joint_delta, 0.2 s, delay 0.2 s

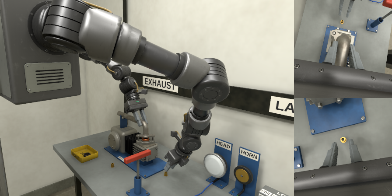R joints 69 35 -126 76 -15 13 -127, 515 -222 53, 7 53 -85, 99 -13 0, 27. L joints 85 11 -120 83 -27 12 -110, 527 -38 211, -6 -57 -82, -99 11 0, 27. Torso joints 928. Camera -176 -733 561, 71 67 -22, 69 -72 1

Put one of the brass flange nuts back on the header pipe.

R498496498491501510493500 L500497498498497499502473
